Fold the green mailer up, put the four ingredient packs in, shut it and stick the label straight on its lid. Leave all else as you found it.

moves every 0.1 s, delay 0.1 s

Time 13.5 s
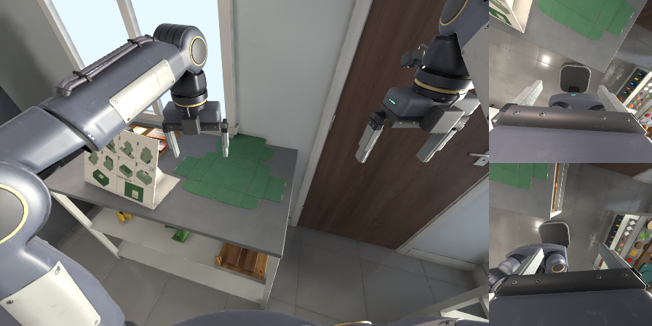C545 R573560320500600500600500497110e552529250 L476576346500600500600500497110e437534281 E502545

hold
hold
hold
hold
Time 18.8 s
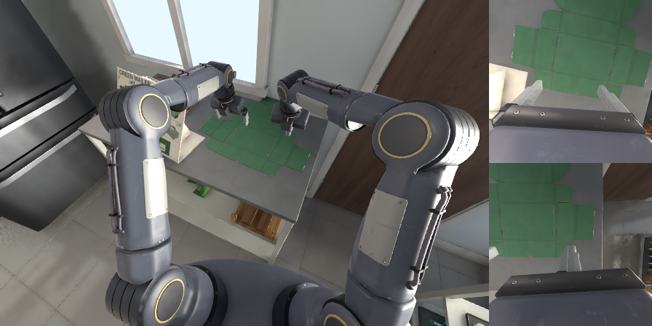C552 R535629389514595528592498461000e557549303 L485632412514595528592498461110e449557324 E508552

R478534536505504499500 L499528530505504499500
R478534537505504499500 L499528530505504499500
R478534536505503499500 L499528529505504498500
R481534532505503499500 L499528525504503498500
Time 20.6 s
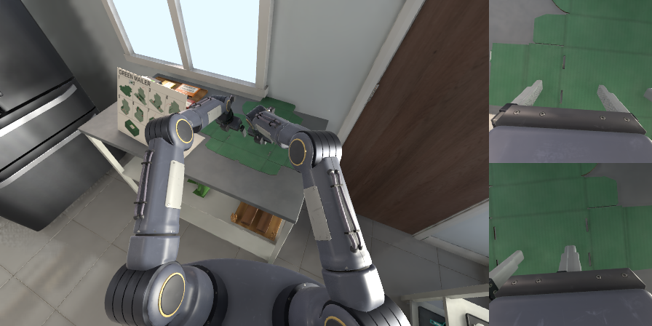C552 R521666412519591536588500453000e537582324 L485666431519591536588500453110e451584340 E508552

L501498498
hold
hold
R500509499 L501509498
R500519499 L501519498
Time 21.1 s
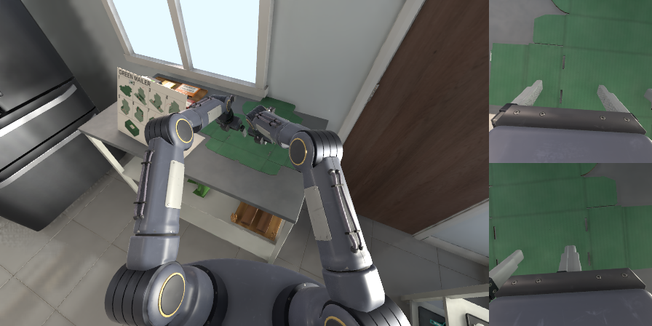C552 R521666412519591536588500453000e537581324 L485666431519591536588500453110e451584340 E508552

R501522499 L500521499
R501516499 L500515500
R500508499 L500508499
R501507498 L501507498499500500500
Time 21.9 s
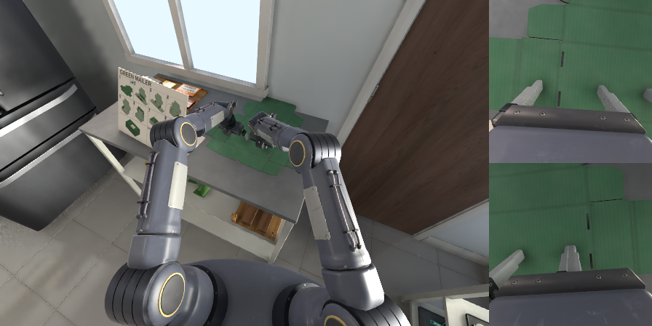C552 R524672411518592536589501454000e540583325 L489672430519592536589500454110e454587341 E508552

R529508483497499500500e523490499 L528507482497499502500
R531508483496499500500e522491498 L529507482497499501500
R531508483496499500500e521491497 L528507482497499501500
R531508483 L528507481497499502500
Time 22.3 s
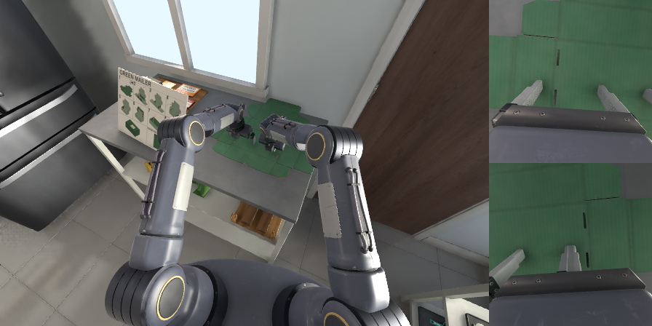C552 R533672407516593534589501455000e546578324 L497672425517593534589500455110e459585340 E508552

R530508483497499500500 L528507482497499501500
R529508484496499500500 L526507483497499501500
R525508486496500500500 L523507485497499501500
R521507487497500500500 L519507486497500501500
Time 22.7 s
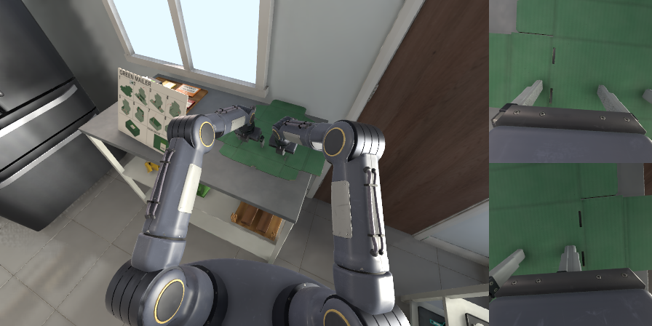C552 R543672402514594532590501456000e554573322 L507672420515594531590500457110e466583339 E508552

R515507491 L513507491498500501500
hold
R505507496498500499500
hold
R505507496
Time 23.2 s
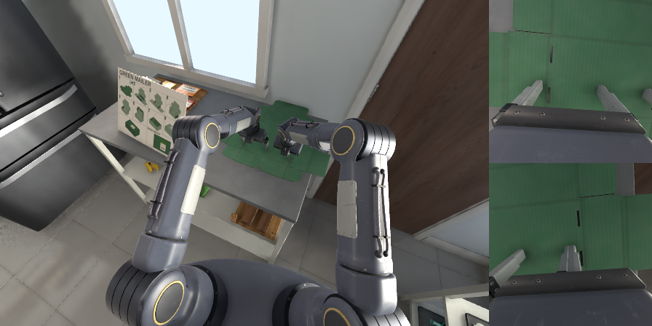C552 R546673400513594531590501457000e558572321 L510672417515594530590500457109e469582338 E508552

hold
R505507495 L502507495
R506507489496499500500 L502507489497499501500
R506507482494498501500 L503507480495498503500
R506508475493498502500 L502508472493497503500
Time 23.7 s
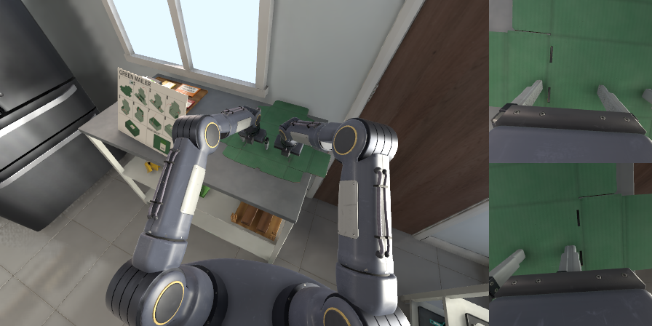C552 R547673398512595529591501458000e558571320 L510672416514595529591500458110e469581337 E508552

R505508471493497502500 L501508467493497503500
R505508467492496502500 L500508463493496503500
R505508465492496502500 L501508460492496503500
R504508464492496502500 L501508459492496503500
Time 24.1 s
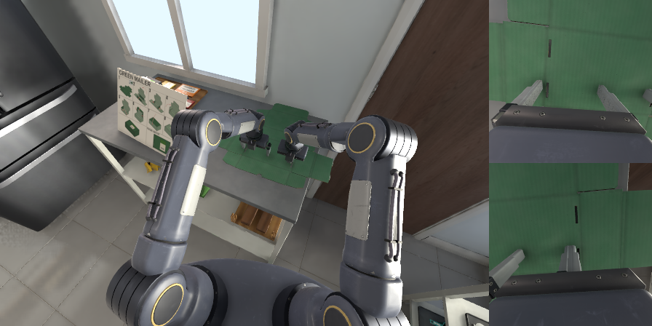C552 R548673389508597522592501462000e563568318 L511673404509597522593500462110e471575334 E508552

R504508463492495502500 L501507456493495503500
R504508463492495502500 L501508456493495503500
R504508462492495501500 L500508456492496503500
R499508465492496501500 L496508460492496503500
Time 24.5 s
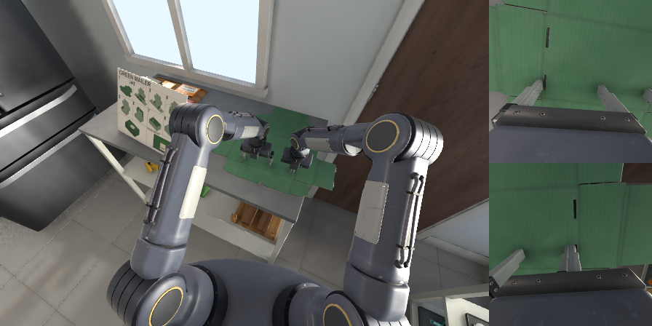C552 R550673376504599515595501468000e568563314 L512673389505599515595500468110e473568330 E508552

R494508468491496502500 L491508463492496502500
R491508472491496502500e507504501 L488508468492496502500
R490508475492496502500e506505502 L487508470492496502500
R490508478493496501500e503505502 L488508473493496502500
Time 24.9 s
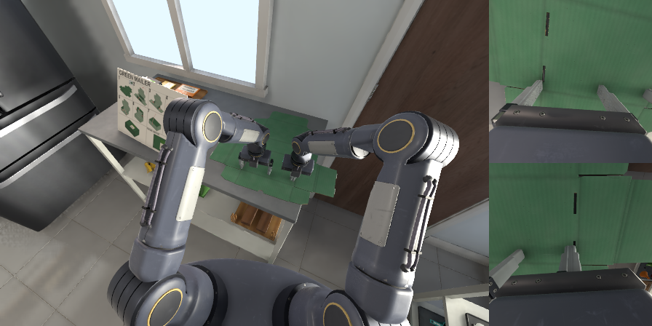C552 R547673365501600505596500474000e572561311 L508673376502600506597500474110e472562326 E508552

R491508480494497501500 L490507476494497502500
R494508485 L493507484
L496507491497500501500
hold
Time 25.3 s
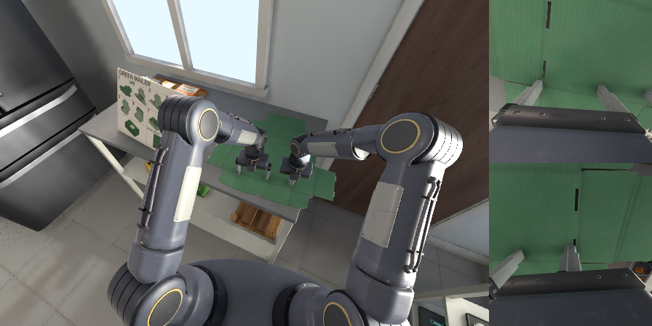C552 R545673361500600501597500476000e572560310 L506673371501600501597500477110e471561325 E508552

hold
R498495495 L497494495
R499484496 L498484498499500500500
R508482509502502499500 L501482519502502499500
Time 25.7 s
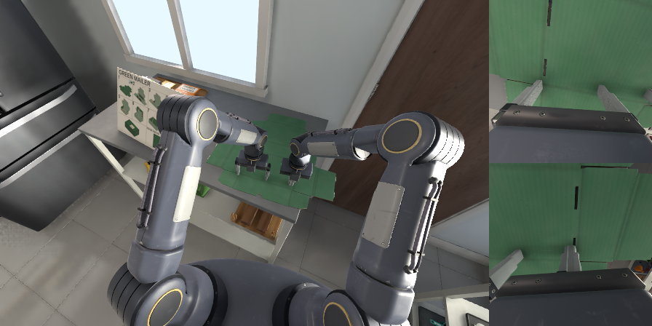C552 R545672360500600500597500476000e572560310 L505671370500600500597500477110e471560324 E508552

R519491519505504499500 L503491540505504498500
R525498526506505498500 L503498553506505498500
R526499527506505498500 L503499554506505498500
R524498526506505498500 L503499551506505498500
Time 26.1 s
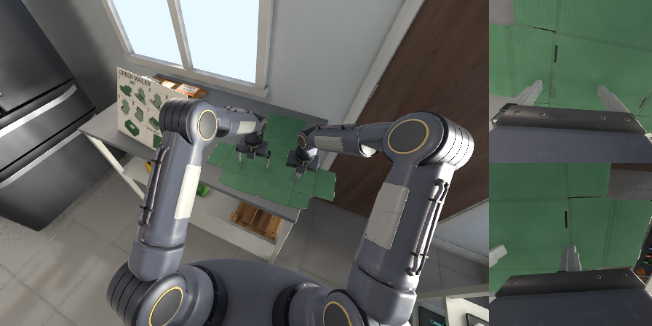C552 R553668368502600506596499471000e574559308 L507668387503600506596499471110e469564327 E508552

R523500523506505498500 L503500547506505499500
R515507515504503499500 L502507532505504499500
R508514507 L501513516
R502516502501500500500 L500516505
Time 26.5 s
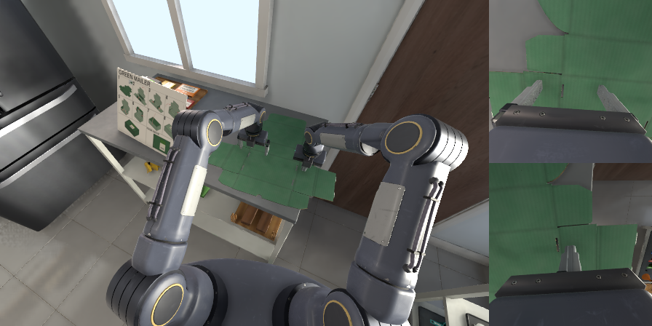C552 R561671377504599512594500466000e575563311 L508671404505599513594500465110e471577334 E508552

R500514500 L500514500
R499509499 L499509499
R499508498 L499508498
R497508495498499500500 L495508492498498501500
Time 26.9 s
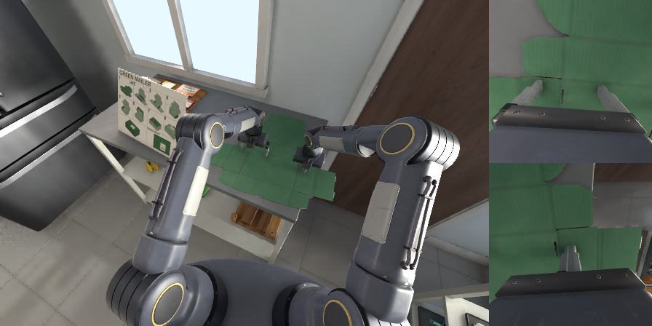C552 R561673378505599514594500466000e575564313 L508673405505599514594500465110e472579336 E508552

R495509492497497501500 L491508484497496501500
R492509487497494501500 L486509475496494501500
R489509483497493501500 L483509469496493501500
R487509480496492501500 L482509466495492501500
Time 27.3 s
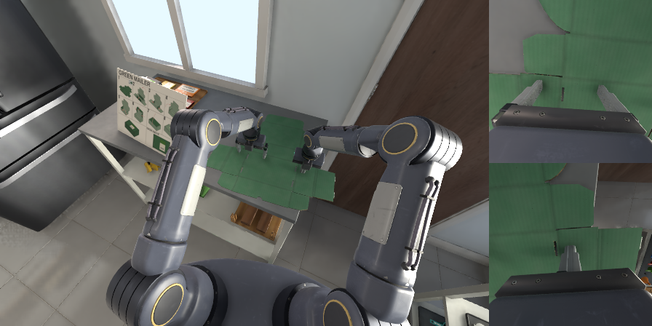C552 R560673376504599512596500471000e576564312 L505673400504599512595500470110e470575334 E508552

R486509479495492501500 L481509464495491501500e490485494
R486509479495492501500 L480509462495491501500
R485509479495491501500 L480509462495491501500
R484509479496491501500 L480509462495491501500
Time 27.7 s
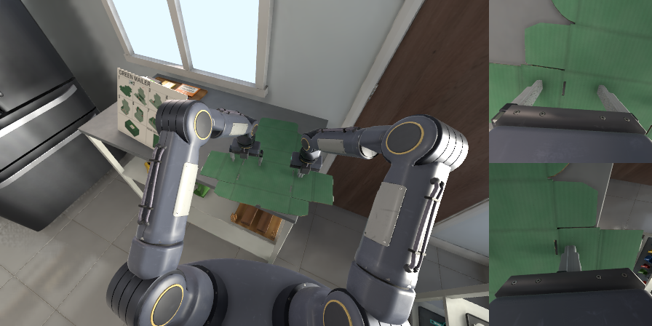C552 R556673370502600508598500481000e576562311 L499673388502600509598500481110e466566330 E508552

R484509479496492501500 L481509462494491501500
R485509479495492501500 L482509463494491501500
R486509481495493501500 L484509466495492500500
R487509483495494501500 L486509470495493500500
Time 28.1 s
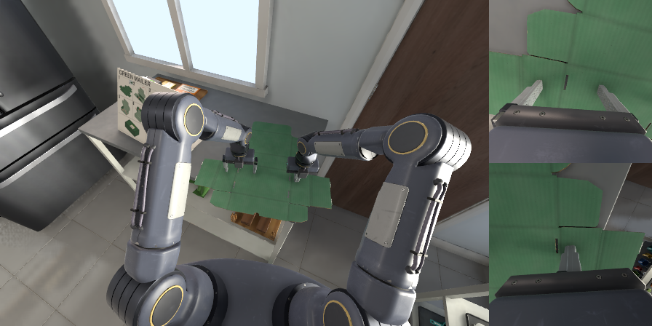C552 R551673364501600504600500494000e575561310 L492673374501600505600500493110e463558325 E508552

R488509485496495501500 L487509473495494500500
R491509488497496500500 L491509481
L495509488497498500500
hold
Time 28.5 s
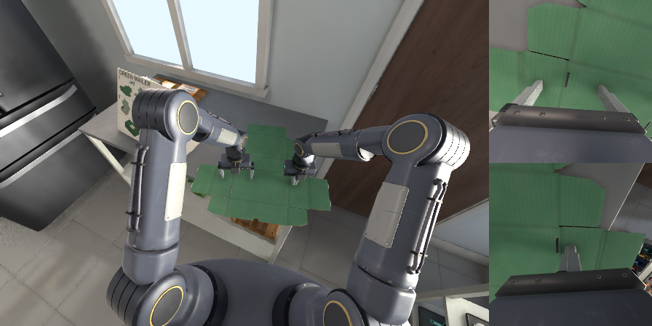C552 R549673361501600502600499499000e575561310 L489673369500600502600500498110e462556323 E508552

hold
hold
R496494494e506500498
R494482492499501501500e505491491
R485479483504503501500 L497508494
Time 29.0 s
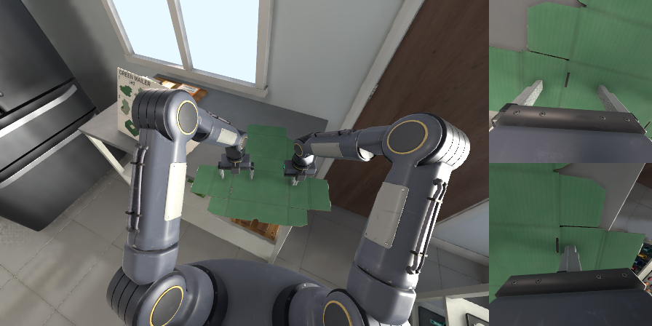C552 R548673360501600500600499499000e575560309 L489673369500600501600500498110e462556323 E508552

R473486470508505500500
R467492462510506499500
R466494460511507499500
R470496460511506499500
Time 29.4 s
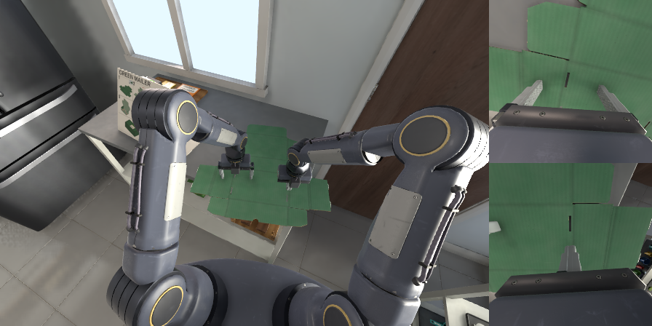C552 R539667350501600510600500493000e569550301 L489673368500600501600500498110e462556323 E508552

R475498460511505499500
R483501464510503499500
R489502470509501499500e454487479
R493503474508501499500e455492480
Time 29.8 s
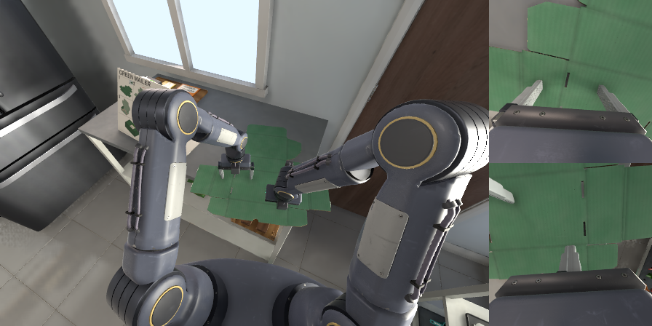C552 R529666332504596527599500486000e546539289 L489673369500600501600500498110e462556323 E508552

R494503474507501499500e456495480
R495503475506501499500e469498485
R496503478506500499500
R496503480506500499500
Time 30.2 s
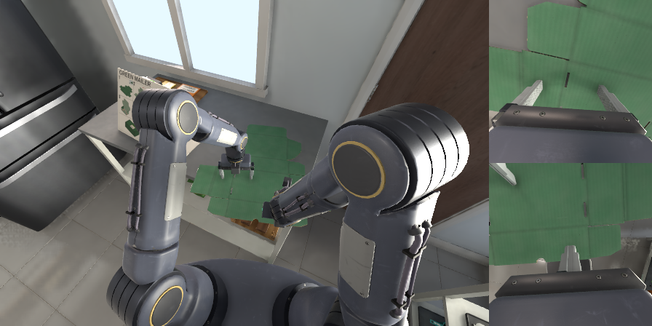C552 R527667322506593536599500485000e534537284 L490673369500600501600500498110e462556323 E508552

R496503480506500499500
R496507481507501499500
R496512484507501500500
R497510489504500500500
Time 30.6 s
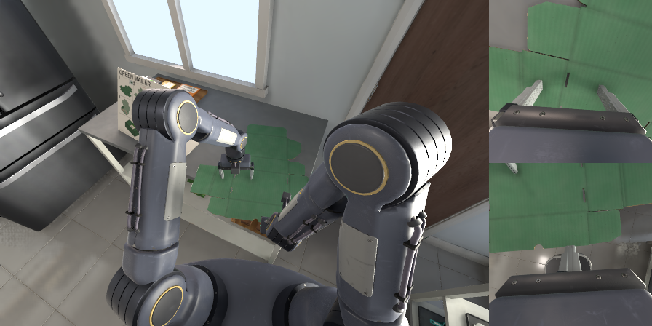C552 R525669315507590544599499485000e534539287 L489673369500600501600500498110e462556323 E508552

hold
R499500499
hold
hold
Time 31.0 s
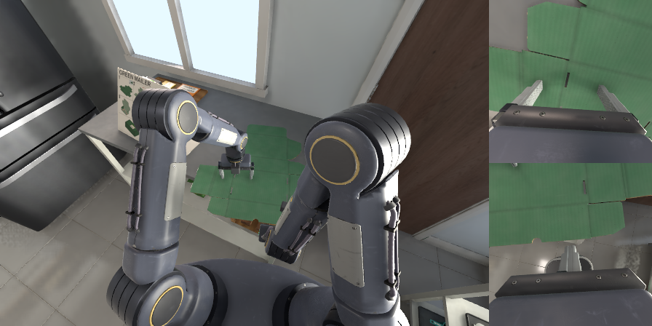C552 R525671312507588547599500485000e531543292 L489673369500600501600500498110e462556323 E508552

hold
hold
hold
R499501500
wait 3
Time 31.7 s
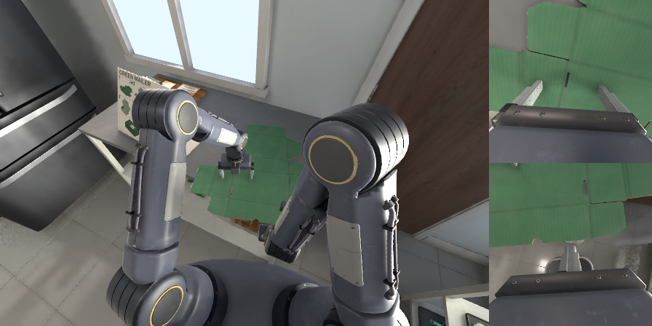C552 R524672313507588547599500485000e531543292 L489673369500600501600500498110e462556323 E508552

R500506501495500501500
R501512503489500502500e518504513
R502513505488500502500e523505515
R501511505490500502500e519505513
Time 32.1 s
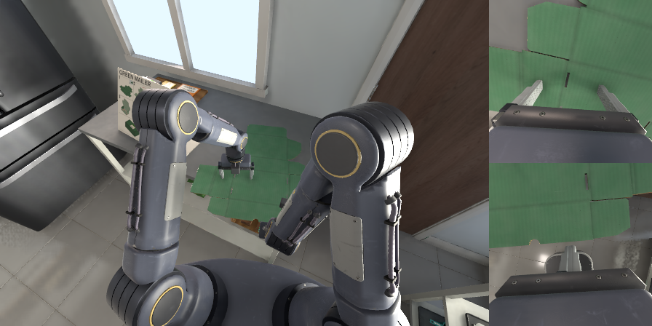C552 R525675314506592538599500485000e534544295 L489673369500600501600500498110e462556323 E508552

R501506507494500501500e510503507
R501501508e503500500
R501492506e499492489
R501484506e497485479
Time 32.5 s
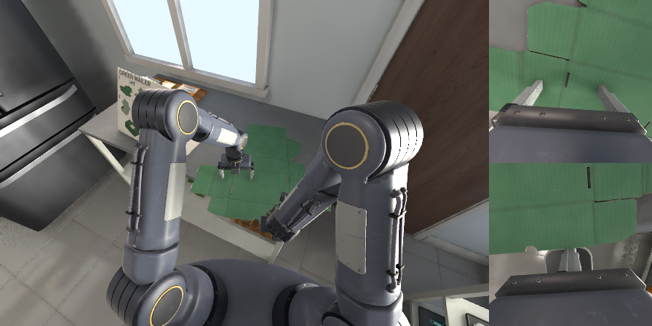C552 R525677316505595530599500485000e539545298 L489673369500600501600500499110e462556323 E508552

R500479507
R500478510
R500475515
R501473520
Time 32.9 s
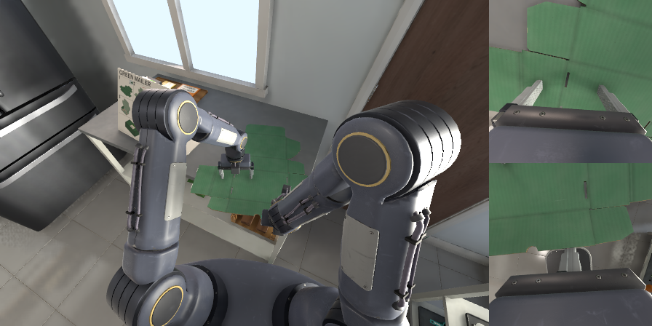C552 R526669319505595530599500485000e538539288 L489673369500600501600500500110e462556324 E508552

R503474527500500501500
R504478531498499503500
R505486533495499505500
R506492535492498508500
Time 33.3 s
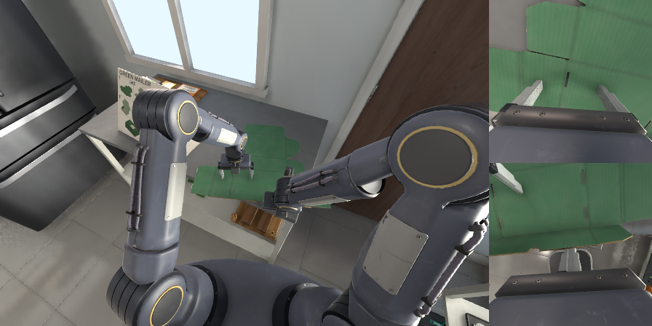C552 R527660330502596528599502486000e552536285 L489673369500600501600500500110e462556324 E508552

R506499534489499509500
R505504531487499509500
R503508525489499508500
R503510519491499507500
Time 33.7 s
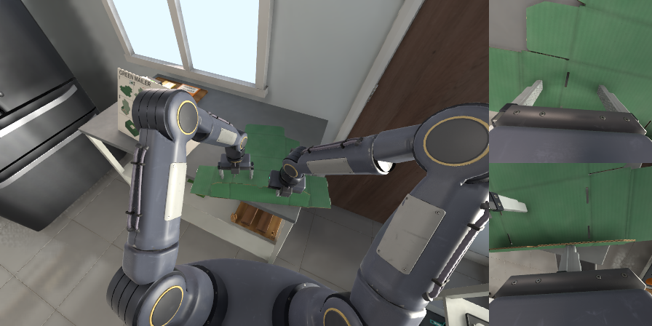C552 R529661344488599510598513486000e572547297 L489673369500600501600500500110e462556323 E508552

R501510511495500504500
R501509506498500502500
R500508503499500501500
R500510502499500501500
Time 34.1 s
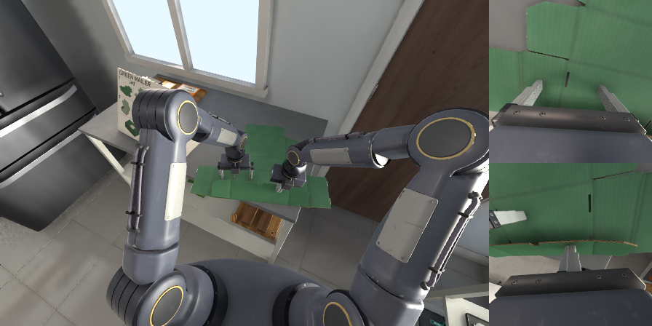C552 R530663347484599505598517486000e575551301 L489673369500600501600500500110e462556323 E508552

R500511502498500501500
R500512502
R500511501
R500510500
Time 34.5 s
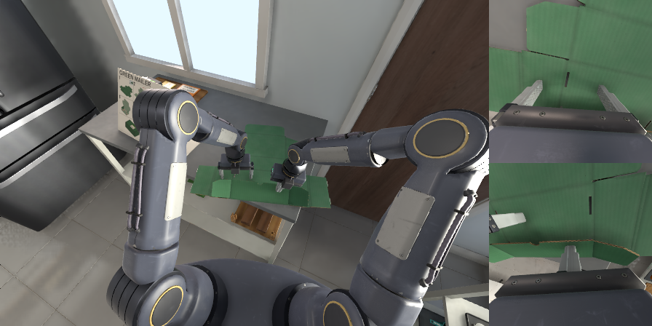C552 R530664349482598504597518486000e576553303 L489673369500600501600500500110e462556324 E508552

hold
hold
hold
hold
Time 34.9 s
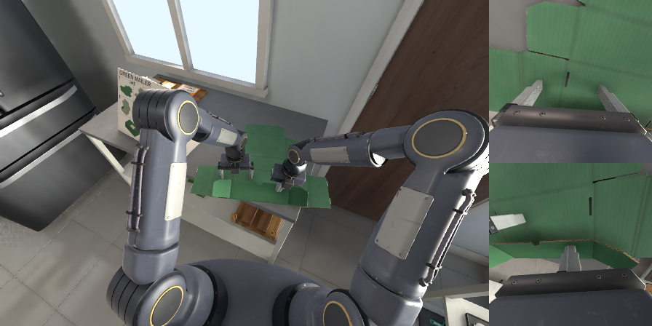C552 R530665349482598504597518486000e576553303 L489673369500600501600500500110e462556324 E508552

R500509498
R500511498
R500511498
hold
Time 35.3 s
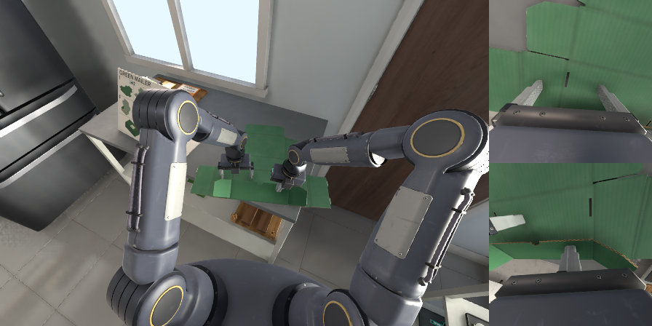C552 R530666349482598504597518486000e576554303 L489673369500600501600500500110e462556324 E508552

hold
hold
hold
hold
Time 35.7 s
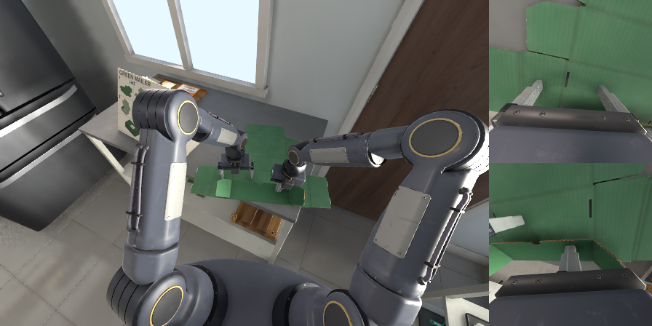C552 R530666350482598505597518486000e576554303 L489673369500600501600500500110e462556323 E508552

hold
hold
R499507496
R499508496
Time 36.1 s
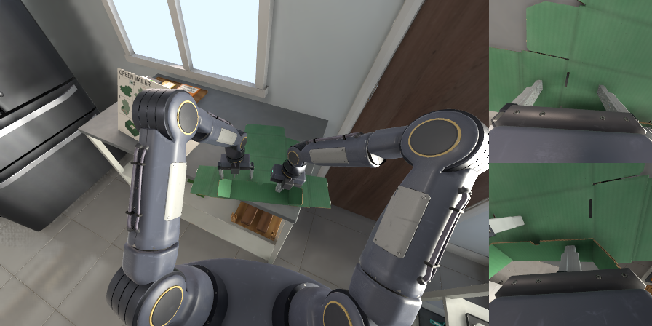C552 R530667349482598505597518486000e576554303 L489673369500600501600500500110e462556323 E508552

R499509496
R499509496
R499508495
hold
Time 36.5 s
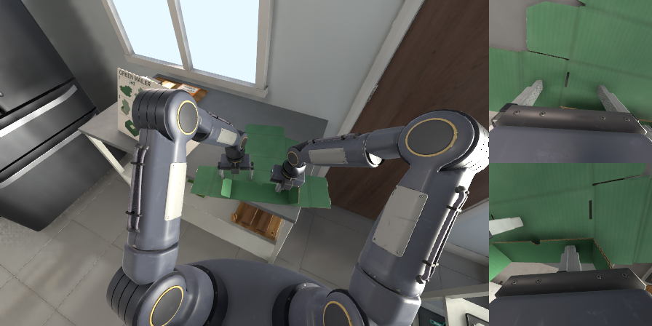C552 R530668350482598505597518486000e576555304 L489673369500600501600500500110e462556323 E508552

hold
hold
hold
hold
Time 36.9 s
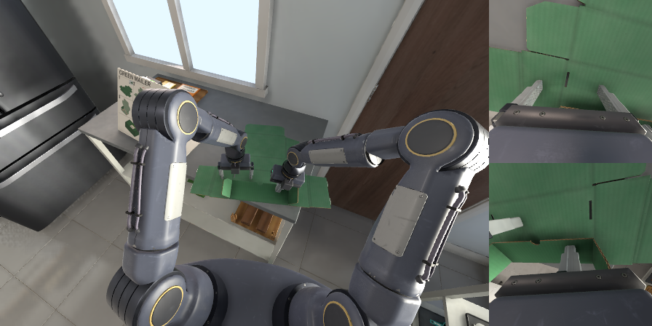C552 R530668350482598505597518486000e576555304 L489673369500600501600500500110e462556323 E508552

hold
R499505494
R498494488499500499500
R497482482500500498500
R496478474501500496500
R496480469501500496500
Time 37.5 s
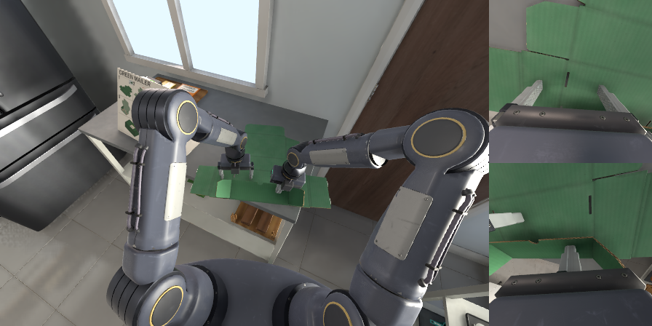C552 R530664347484598505598517486000e575551301 L489673368500600501600500500110e462556323 E508552

R499488464500500495500e496482478
R504496463498501495500
R509503463496500494500
R514508465495500494500
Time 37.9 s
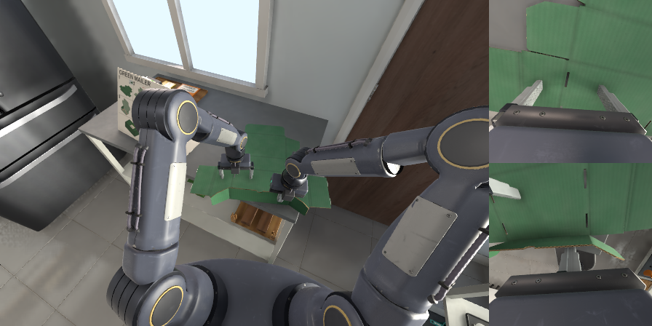C552 R530659333490599506598511486000e573543292 L489673369500600501600500500110e462556323 E508552

R515514471496500494500
R515517477498500494500
R509512487
hold
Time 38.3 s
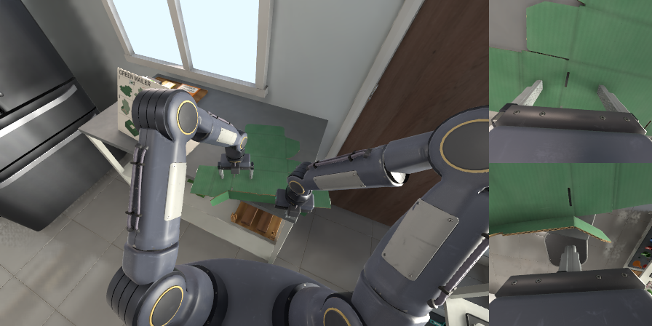C552 R536665320499600501599501486000e570542290 L489673369500600501600500500110e462556323 E508552

hold
hold
R516506502
R533512505499499500500
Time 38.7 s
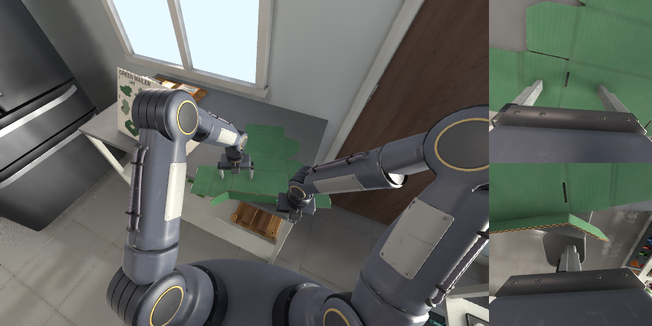C552 R537665320500600501599501486000e570542291 L489673369500600501600500500110e462556323 E508552

R540515509499498500500
R535512515
R528507525500499499500
R519503535
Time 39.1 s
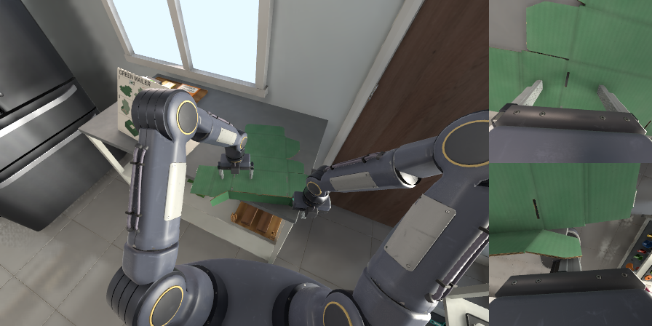C552 R552671326500600500599500488000e577545292 L489673369500600501600500500110e462556323 E508552

R506500540
R495500541
R482499537
R472499532
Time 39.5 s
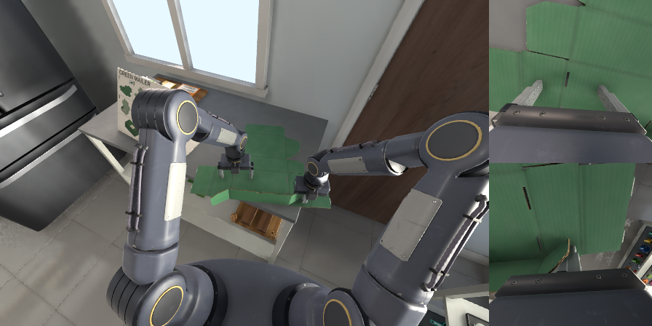C552 R554671342500600499599500488000e580551298 L489673368500600501600500500110e462556323 E508552

R464499524e482512521
R460500515
R461500500
R465500487
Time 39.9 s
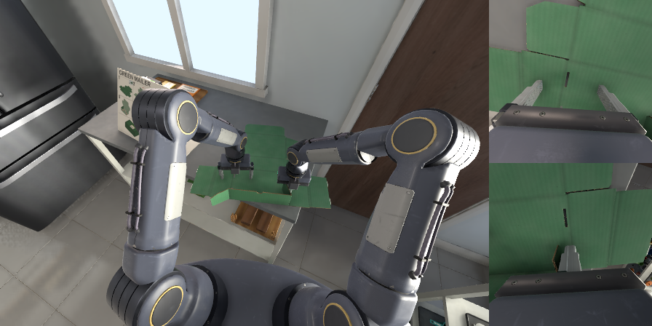C552 R539672351500600499599500488000e572556307 L489673368500600501600500500110e462556323 E508552

R475499480
R484499478
R492499486
R497500493
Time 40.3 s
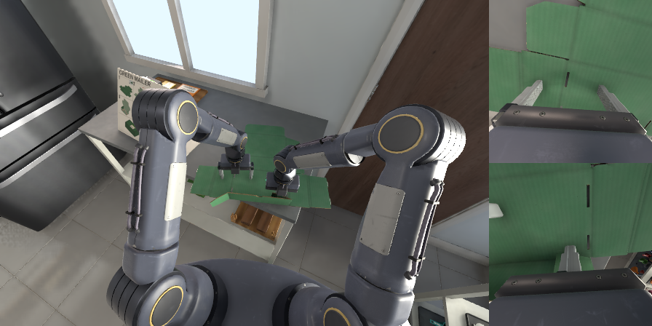C552 R530671343500600500599500488000e565554307 L489673368500600501600500500110e462556323 E508552

hold
R501500502
R507499514
R514498528
